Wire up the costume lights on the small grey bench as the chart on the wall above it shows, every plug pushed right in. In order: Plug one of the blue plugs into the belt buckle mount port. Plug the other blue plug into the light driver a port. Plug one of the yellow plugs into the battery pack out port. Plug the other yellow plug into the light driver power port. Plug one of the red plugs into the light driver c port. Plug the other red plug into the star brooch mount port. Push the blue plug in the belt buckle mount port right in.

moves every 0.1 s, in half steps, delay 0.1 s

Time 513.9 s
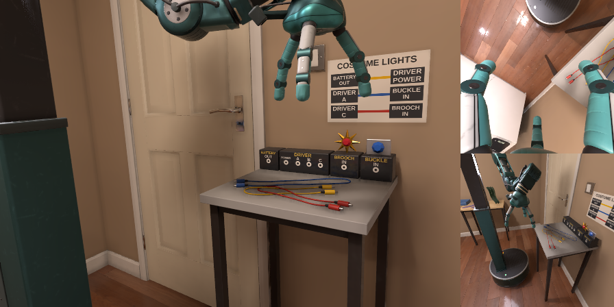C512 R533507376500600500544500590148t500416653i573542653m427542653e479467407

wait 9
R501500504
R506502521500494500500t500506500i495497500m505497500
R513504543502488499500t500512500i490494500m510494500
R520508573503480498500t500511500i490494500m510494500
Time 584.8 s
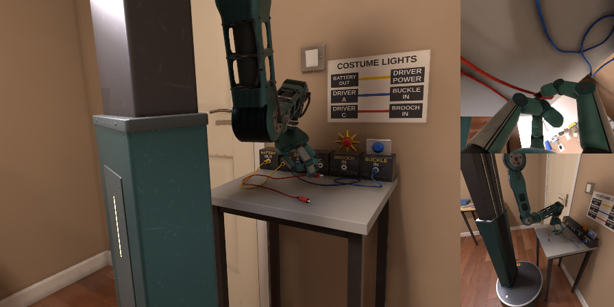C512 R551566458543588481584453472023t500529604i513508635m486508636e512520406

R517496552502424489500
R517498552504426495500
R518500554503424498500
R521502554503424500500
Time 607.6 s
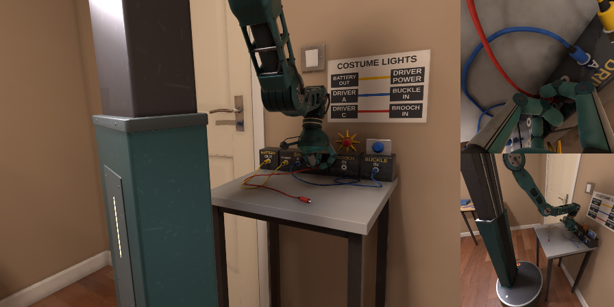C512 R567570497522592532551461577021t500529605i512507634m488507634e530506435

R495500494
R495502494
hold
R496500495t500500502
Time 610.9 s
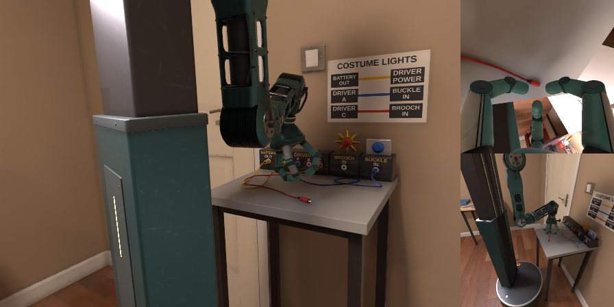C512 R541563443525591466554458427031t500476636i521512636m479512636e506521395

R495502486500516500500
hold
R502500499
R502500499500500500500
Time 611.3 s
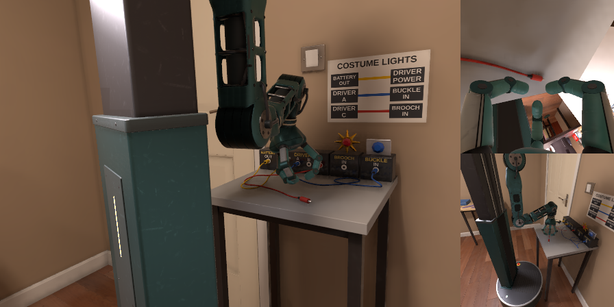C512 R540564440521591464546458422031t500476636i521512636m479512636e504520392

R500500500
Rt500505505
Rt500507508
Rt500512503
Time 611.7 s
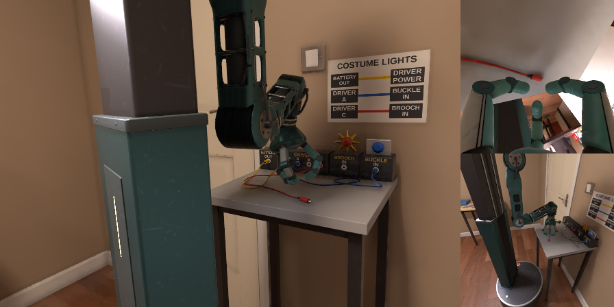C512 R540564440521591464546458422029t500479639i521512636m479512636e504520392

Rt500520490
Rt500521488
Rt500520487
Rt500518485
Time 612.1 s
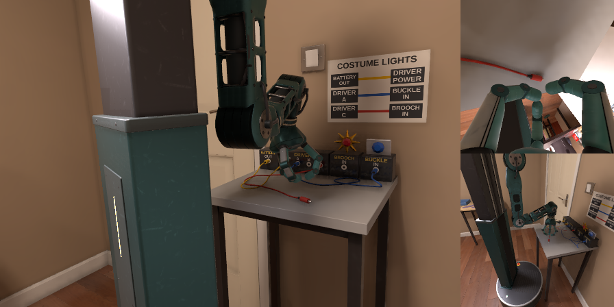C512 R540564440521591464546458422016t500502632i521512636m479512636e504520392

Rt500516484
Rt500515485
Rt500513486
Rt500509491
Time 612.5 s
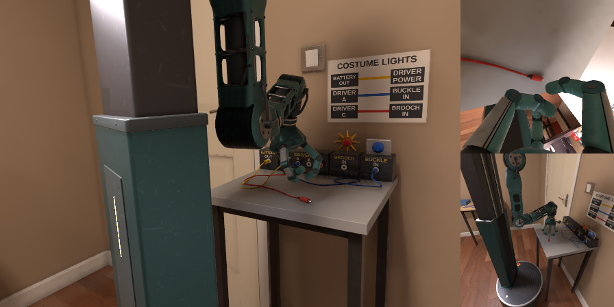C512 R540564440521591464546458422030t500523613i521512636m479512636e504520392

hold
hold
R500518500500498500500
R502538499499494498500
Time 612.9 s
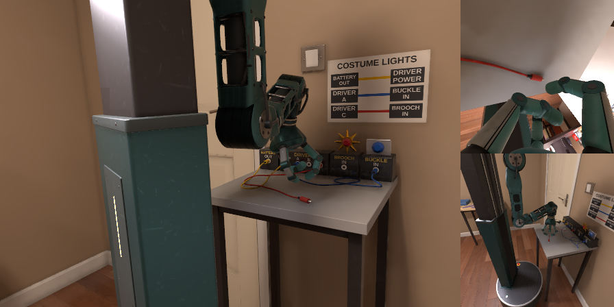C512 R540564440521591464546458422035t500529606i521512636m479512636e504520392

R500552497499494498500t500500501
R499552498502494499500
R499542498
R500526500
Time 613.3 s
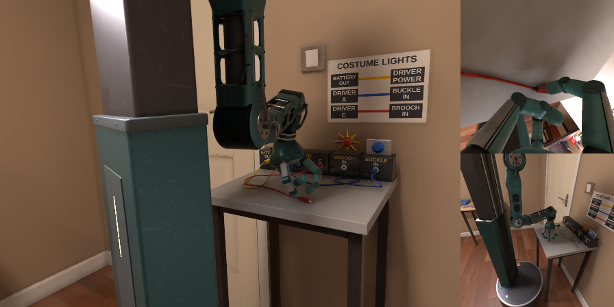C512 R540574440523591464549457424035t500530607i521512636m479512636e503520390

R501512502
hold
R500500500
hold
hold
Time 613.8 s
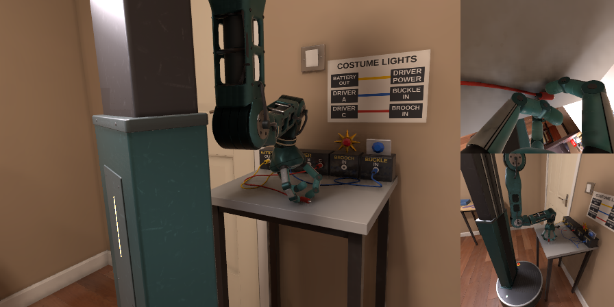C512 R540577440523591465549458424035t500530607i521512636m479512636e503520390

hold
Ri493496503m507496503
Ri491495500m509495500
Ri489493493m512493493
Ri488493490m512493490
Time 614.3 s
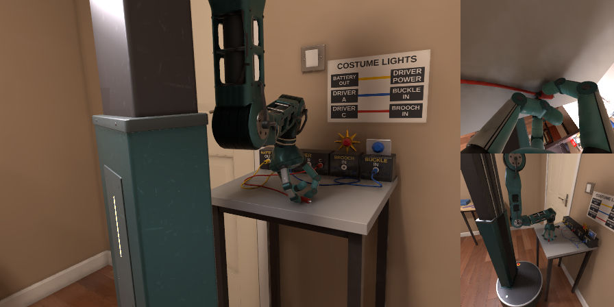C512 R540577440523591465549458424025t500529607i514508637m485508637e503520390

Ri488493490m512493490
Ri488493490m512493490
Rt500500498i488493490m512493490
Rt500499497
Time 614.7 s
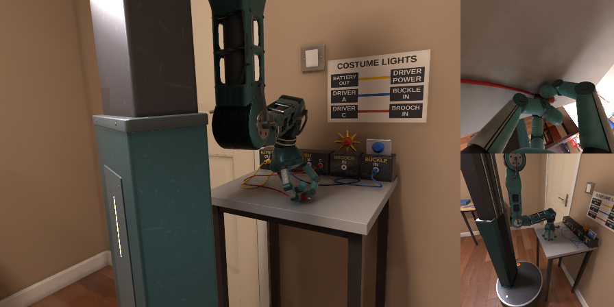C512 R540577440523591465549458424022t500529607i512507634m488507634e503520390

hold
hold
R501480502500498500500
R504460505500492500500
R517452519500470500500
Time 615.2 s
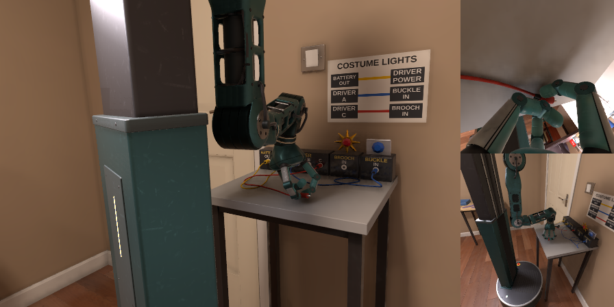C512 R541574440524591465550458424021t500529604i512507634m488507634e503520390

R531458534499446498500
R540472543497430500500
R542484546497424500500
R544490544496424491500
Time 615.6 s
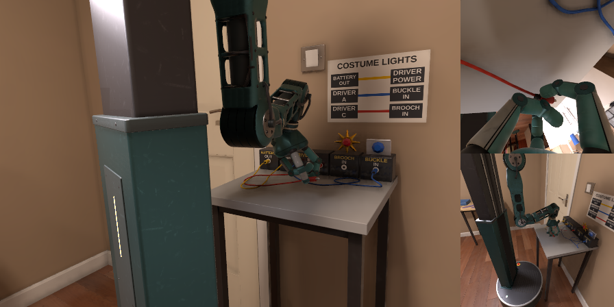C512 R548567447536590477575457450021t500528604i512507634m488507634e506521396

R546492543494426482500
R546496543495426481500
R548496544498424484500
R548498544500422490500
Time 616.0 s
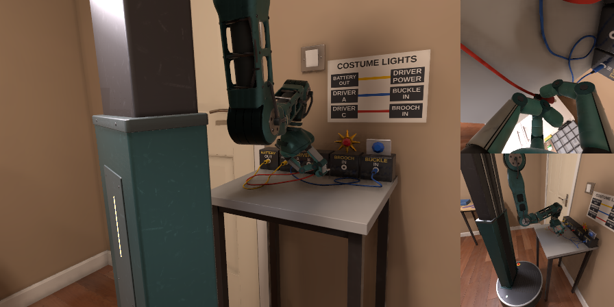C512 R558565457553585498585447496021t500529604i512507634m488507634e509520401

R550500545501422494500
R552502546500422497500
R552502546500422500500
R552504548498424501500
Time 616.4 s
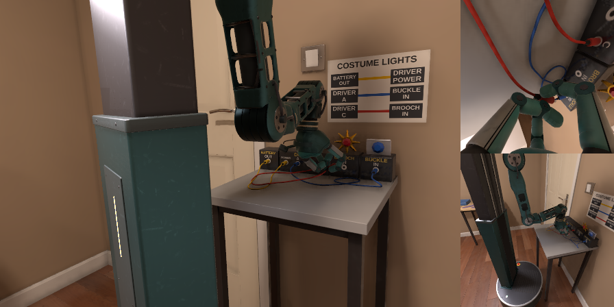C512 R568565467548583527572444541021t500529604i512507634m488507634e513520406

R552510548497430502500
R542520546492452509500
R532528539484476512500
R520522530483492511500
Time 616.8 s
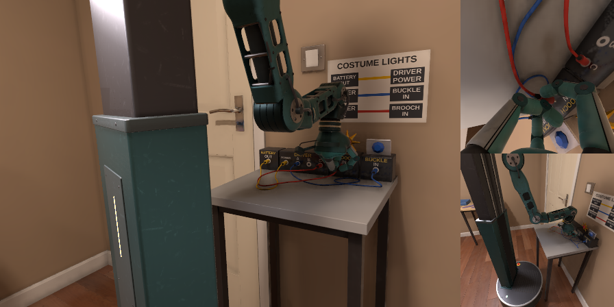C512 R577569477529586541551450570021t500529604i512507634m488507634e524516415

R512510519488498507500
R503502508494500505500
hold
hold
